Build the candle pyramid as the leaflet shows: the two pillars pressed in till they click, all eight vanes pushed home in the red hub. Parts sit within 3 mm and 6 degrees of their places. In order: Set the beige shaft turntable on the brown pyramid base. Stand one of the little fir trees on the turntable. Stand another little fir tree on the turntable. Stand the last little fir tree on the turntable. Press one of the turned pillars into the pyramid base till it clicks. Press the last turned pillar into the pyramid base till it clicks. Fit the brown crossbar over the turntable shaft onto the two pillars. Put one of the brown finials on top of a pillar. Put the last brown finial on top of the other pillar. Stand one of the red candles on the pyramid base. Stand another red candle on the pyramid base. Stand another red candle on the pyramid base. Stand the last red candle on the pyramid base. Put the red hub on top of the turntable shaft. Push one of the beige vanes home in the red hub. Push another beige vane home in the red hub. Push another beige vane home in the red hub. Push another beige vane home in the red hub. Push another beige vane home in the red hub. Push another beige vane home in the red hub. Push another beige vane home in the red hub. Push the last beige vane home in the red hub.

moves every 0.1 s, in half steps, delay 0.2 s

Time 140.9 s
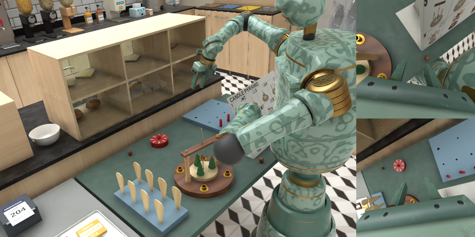C528 R513642592463592513572519567046e582580637 L565688520512590542599491491046e529630432

hold
hold
R502500499
Le487474513
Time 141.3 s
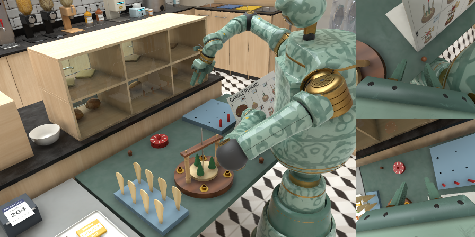C528 R512641595462592514568518571046e584581637 L567690521512589544599492488046e530631432

Le471442528
L500498500e464422542
Le468420546
L503498500500500500500e474420551
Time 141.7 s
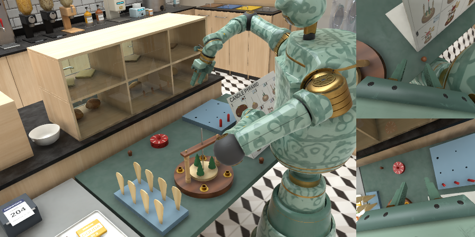C528 R513641595462592514568517571046e583580637 L567690521512589544599493488046e525622437

Le481422553
Le488434546
hold
L499500498
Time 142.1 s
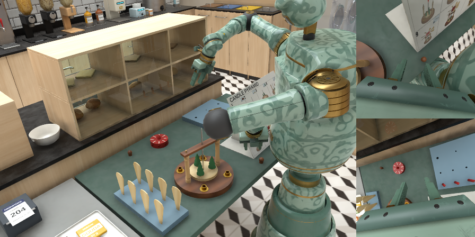C528 R513641595462592514568517571046e583580637 L567689521512589544599493488046e521606447

hold
hold
hold
B499499496
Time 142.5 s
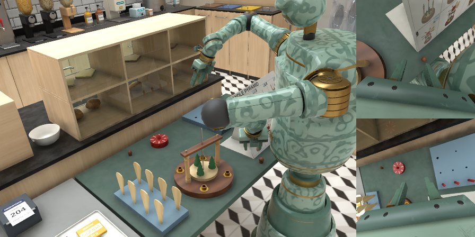C528 R513641595462592514568517571046e583580637 L566690521512589544599493488046e521605447

B495496485
B489493470
B484490455
B479488442
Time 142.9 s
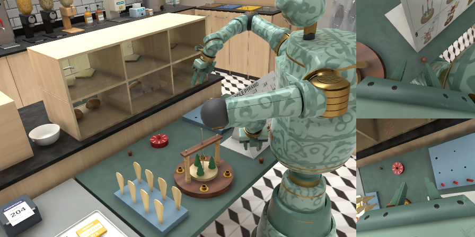C528 R514641597463592515569517570046e587580638 L567690522513589544599492486046e521605450

B476486433
B474485428
B472484424
B473484427
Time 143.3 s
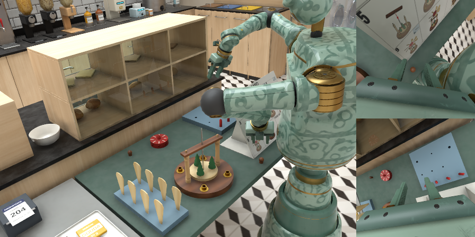C528 R539641616465592520579517558046e616580645 L580690534519589541595493471046e522605469

B475485432
B478487439
B482490451
B487492464
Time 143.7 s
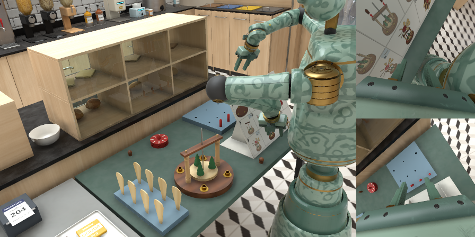C528 R577641635470592527590518540046e658580647 L599690546527589536587493452046e529605495

B493495480
hold
hold
hold
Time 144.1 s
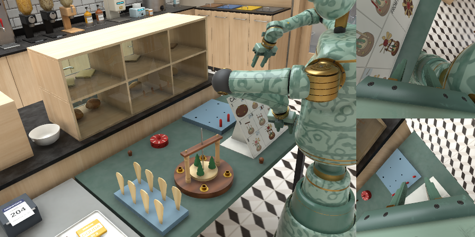C528 R598641641473591530594518530046e680581645 L610689550531589533582493443046e534605508

hold
hold
hold
hold
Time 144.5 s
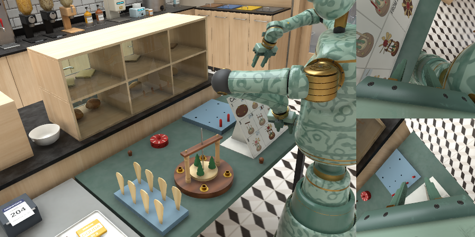C528 R598641641473592530594518530046e680580645 L610690550531589533581493442046e534605508

hold
hold
hold
Le503484510
Le510470522
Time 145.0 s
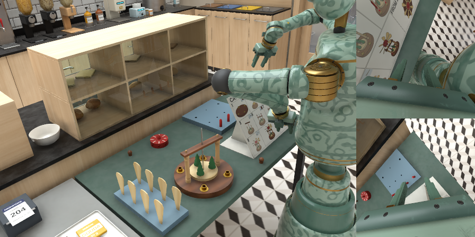C528 R597641641473592530594517530046e680580645 L610690550531589533581493442046e534605508

L500494500500498500500e512470521
L497480500498492501500e501480504
L488466502500484503500e494480492
L468458505498476504500e488468482
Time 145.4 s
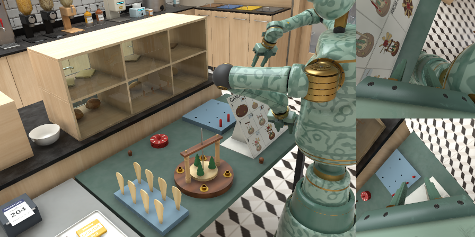C528 R597641641473592530594518530046e680580645 L609689551531589533582493444046e536600511

L447458504498470504500e483462470
L429476498499466506500
L417496489501464504500
L418516474501464504500
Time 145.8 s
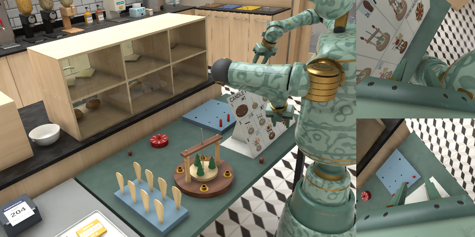C528 R597641641473592530594518530046e680581645 L601681551522590537591494460046e532594504

L426530462504462505500
L439540449504462505500
L453544441505462503500e485580404
L466546435505462503500e498600389
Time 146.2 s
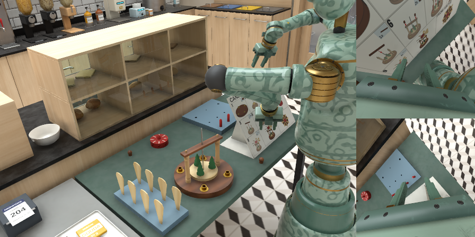C528 R597641641473592530594518530046e680581645 L587684547510590542598497482046e527598492

L476550432505462503500e513606385
L487550436507466502500e528598391
L493548447507470502500e535584406
L497540467505478503500e529558441
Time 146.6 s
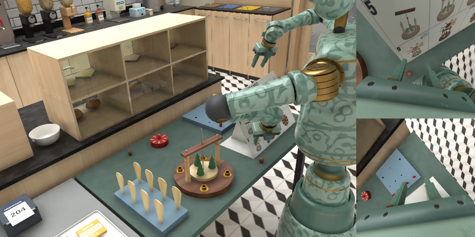C528 R597641641473592530594518530046e680580645 L579693534497589546600499509046e526617470

L499532483504488502500e520532474
L501516494e508514491
Le502504499
hold
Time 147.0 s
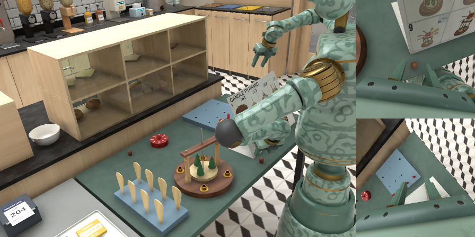C528 R597641641473592530594518530046e680580645 L578702526488587548597500525046e532630457

hold
hold
L502510499500498500500
L502522499
L501530502
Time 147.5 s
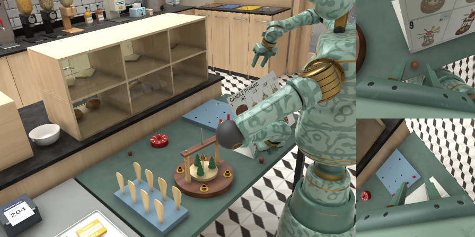C528 R597641641473592530594518530046e680580645 L578702526488587548597500525046e532630457

L499530506
L498528507
L498522507
L500512503
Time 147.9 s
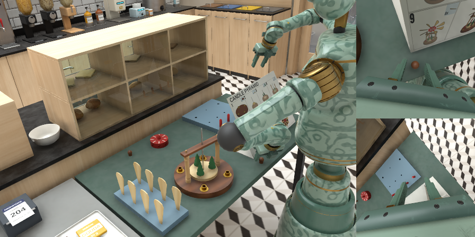C528 R597641641473592530594517530046e680580645 L578708526487587548597500526046e533633458

L500504500
hold
hold
L500500500500500500460
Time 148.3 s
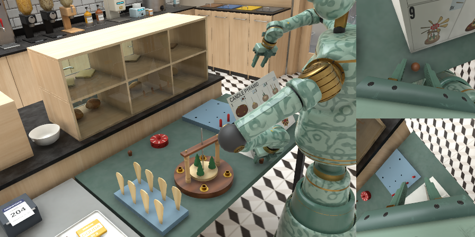C528 R597641641473592530594517530046e680580645 L578711527487587548597500526046e534634458

L500500500500500500460
L502500499500500500463
L502498499e498496507
hold
hold
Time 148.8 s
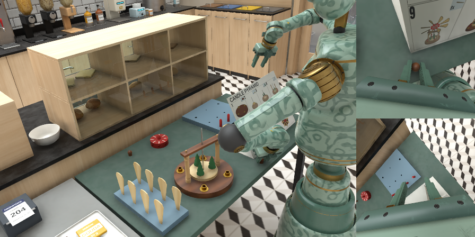C528 R597641641473592530594517530046e680580645 L578711527487587548597500526020e534634458

L500500500
hold
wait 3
L500486500
L497468500
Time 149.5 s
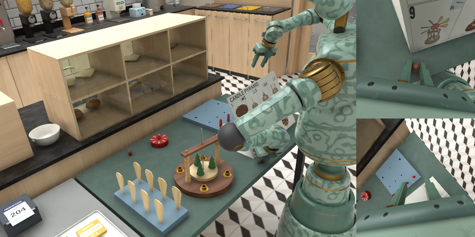C528 R597641641473592530594517530046e680580645 L578711527487587548597500526020e534634459

L487450506
L472440512500496500500
L451430522496484498500e473444508
L432420527492470493500
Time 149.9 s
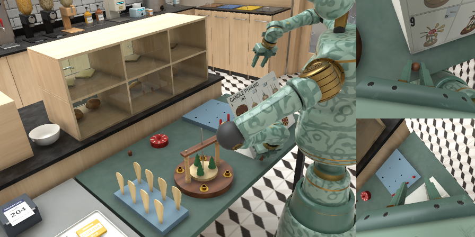C528 R597641641473592530594517530046e680580645 L577705528487587548597500526020e532631458

L422418527491464492500
L416418523489460493500
L414420520491460495500
L414422517491460495500e485424507
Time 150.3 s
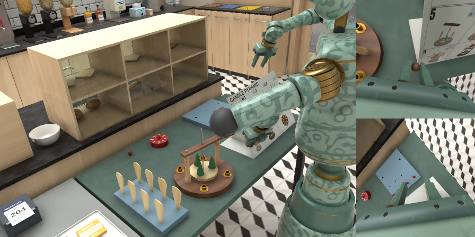C528 R597641641473592530594517530046e680580645 L564690533483589542591498542020e527618459

L412420512493458495500e490424500
L413420506493458498500
L410420500493460498500
L411420494494460499500
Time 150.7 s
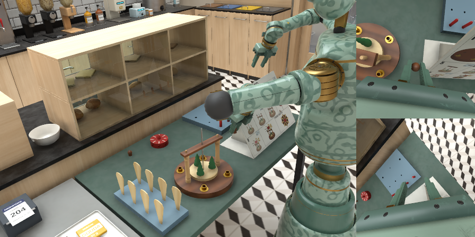C528 R597641641473592530594517530046e680580645 L546673536476592531574497567020e524603459

L412422486496460501500
L411422479496458501500
L411424469496458501500
L415428461495460504500
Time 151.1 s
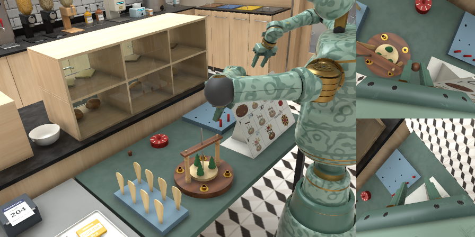C528 R597641641473592530594517530046e680581645 L527657535470593519552500585020e524590457

L416432447497460505500
L421440433498460507500
L428454417498460507500
L438472403496460508500
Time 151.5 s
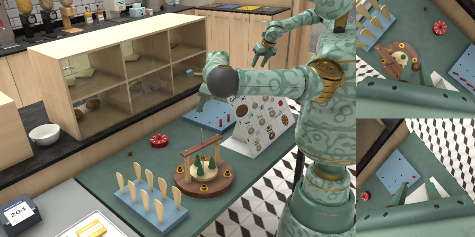C528 R597641641473592530594518530046e680581645 L507640525464593506521502598020e527581449

L453498399497462510500
L467524401499462511500
L483556414499462511500
L496582431499464511500
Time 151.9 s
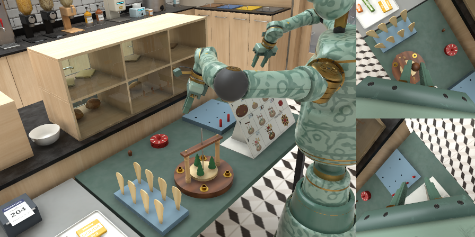C528 R597641641473592530594518530046e680581645 L496635508459591495497504600020e530581440

L505596455499466511500
L508594478500470510500e490524513
L508576494501480507500
L507552502
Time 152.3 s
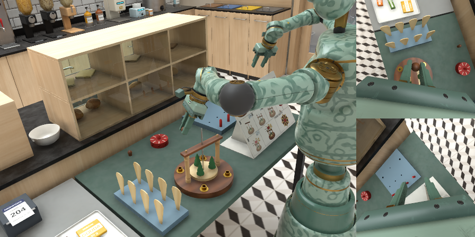C528 R597641641473592530594517530046e680581645 L494650494455588484471503596020e532588433

L505526503
L503508500
hold
hold
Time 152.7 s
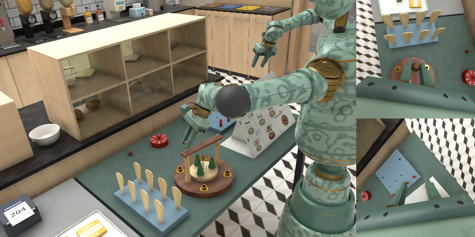C528 R597641641473592530594517530046e680580645 L496663493454586480462501593020e530591437

L499504498503500500500
L496510495
L498514497
L499514498501500502500
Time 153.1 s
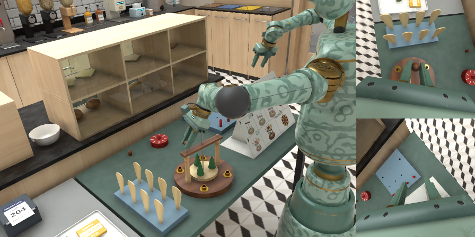C528 R597641641473592530594517530046e680580645 L495663493454587481462500593020e530592436

L500518500
L500522500
L502518499
hold
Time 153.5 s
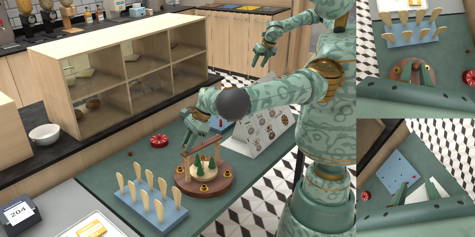C528 R597641641473592530594517530046e680580645 L495666493453586481462499593020e530593436

hold
hold
L503500500499500498518
hold
L502498499500500500500
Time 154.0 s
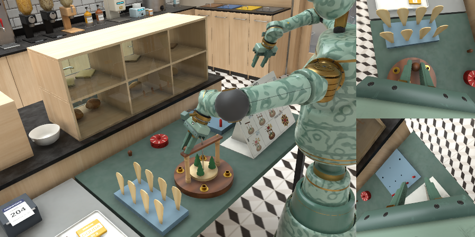C528 R597641641473592530594517530046e680580645 L495668493453586481462499593020e530594437

hold
hold
hold
R500486500 L504488502
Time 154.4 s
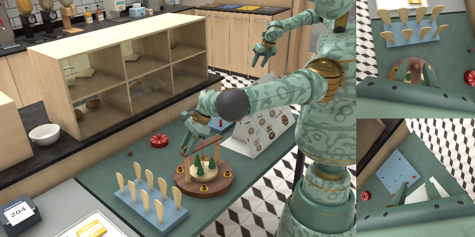C528 R597641641473592530594517530046e680580645 L495668493453586481462500593038e530594437

R502470499 L507476502
R502454499 L510464503
R502448499 L510458503
R500454500 L503456495
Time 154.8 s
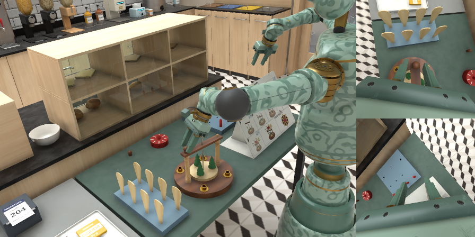C528 R597636641473592530594518530046e681579644 L496664493453586481462500593038e530592436

R500466500 L492460483500498500500
R500482500 L467478462
L444494443500498500500
L428510429500496500500
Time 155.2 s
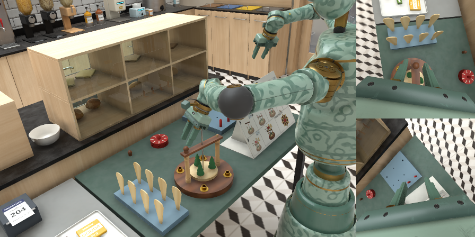C528 R597629641473592530594518530046e681576644 L495657491453586481462499592038e532590433

L423518423
R502500499 L420526423498496501500e516512475
L419528421e510506484
L419528424
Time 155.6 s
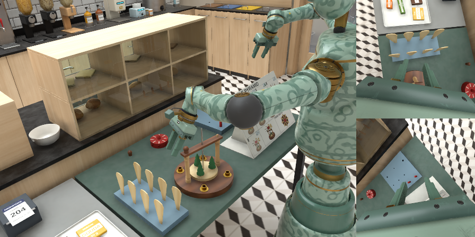C528 R597629641473592530594518530046e681576644 L478660475454587480459500591038e537593425

L420530423500498500500
L424530428500496500500
L432524434
L447516450500498503500
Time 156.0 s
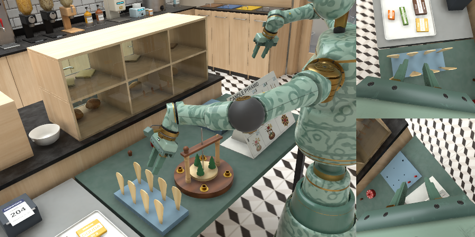C528 R597629641473592530594518530046e681576644 L464666461455587478458501591038e537595424

L464510465
L482504484
L493500495
hold
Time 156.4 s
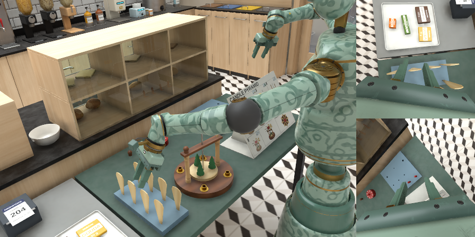C528 R597629641473592530594518530046e681576644 L453670451455586478456500590038e535597426

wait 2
B499503494
B499509483
B498515470
B498521458
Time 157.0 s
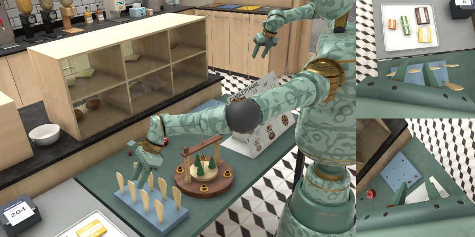C528 R598629641473592530594518530046e682576643 L453669452454586478457500590038e535597427

B497526447
B497531437
B496535430
B496538423
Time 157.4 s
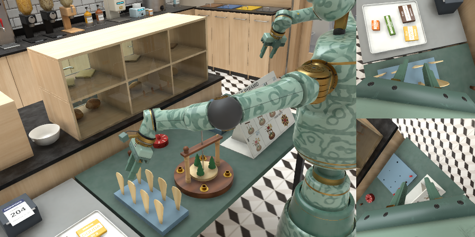C528 R612629638478592534597518517046e697576626 L442670470452586484470500595038e517597436

B497540420
B497540420
B496540420
B496538424
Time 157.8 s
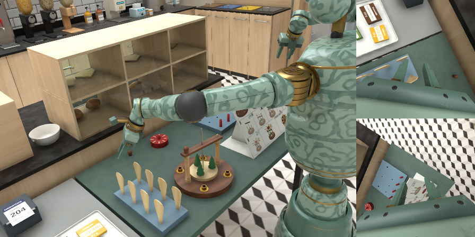C528 R630629630484591537598518498046e709576605 L431669498450586494488500599038e500597448

B497536428
B497532436
B497528445
B497523455
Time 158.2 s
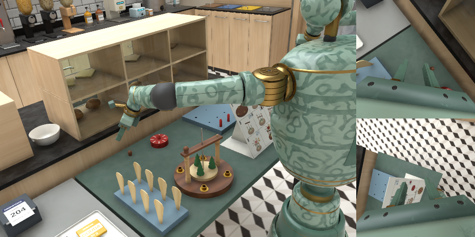C528 R648629617493591540595518476046e720576575 L425669532450586505511500599038e482597468

B498516467
B499509480
hold
hold
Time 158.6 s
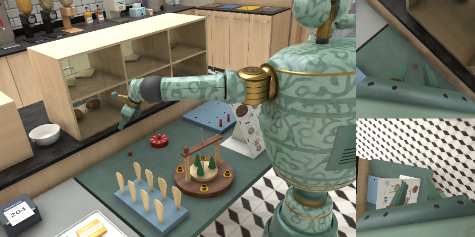C528 R657629608499591540591518463046e723576556 L425670553451586512524500597038e473597483

hold
hold
hold
hold
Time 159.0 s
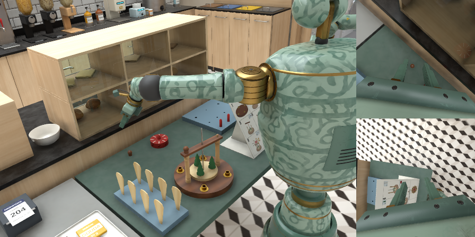C528 R659629607499592540591518462046e724576555 L425669556451586513525500597038e472597484

hold
L504514499500500500508
L506532498
L509556498
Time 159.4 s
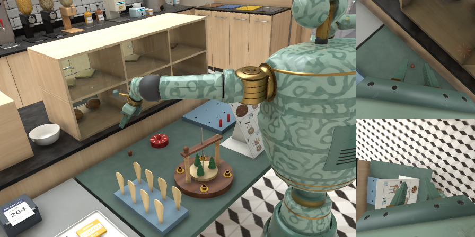C528 R659629607499592540591518462046e724576555 L425670556451586513525500597038e472597484

L513574500
L516586500
L514588499
L509582498
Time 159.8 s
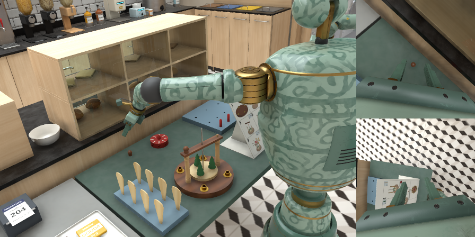C528 R659629607499592540591518462046e724576555 L428683556451586512525501597046e473600487

L504572499
L501554502e511522530
L498536501
L498516501
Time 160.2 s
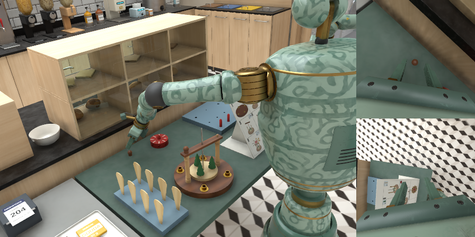C528 R659629607499592540591518462046e724576555 L429699556451586512525501597046e475608493

L499504498499500498500
hold
hold
hold
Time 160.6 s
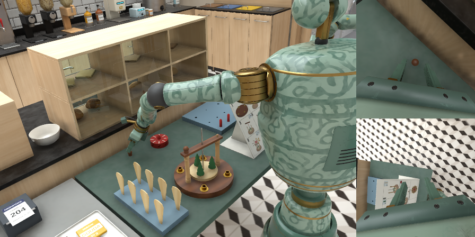C528 R659629607499592540591518462046e724576555 L428703556452587512525501597046e476610497

hold
L497508500
L494518502500502500500
L494526502
L493530501
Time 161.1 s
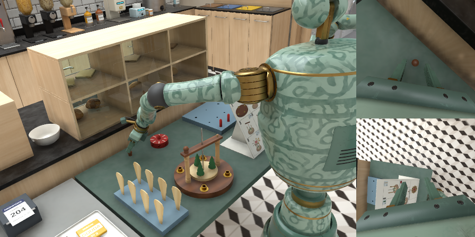C528 R659629607499592540591518462046e724576555 L428704556452587512526501597046e477611498

L493528501
L494522502
L497512500501500502500
hold
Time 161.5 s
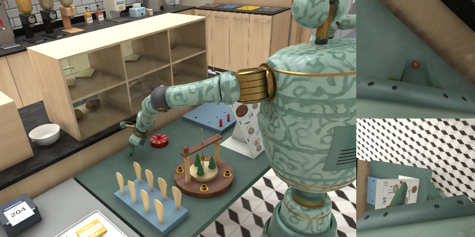C528 R659629607499592540591518462046e724576555 L426710556452587512526501597046e479616501

hold
hold
L500498500500500500460
L500498500500500500460
L500500500500500500460
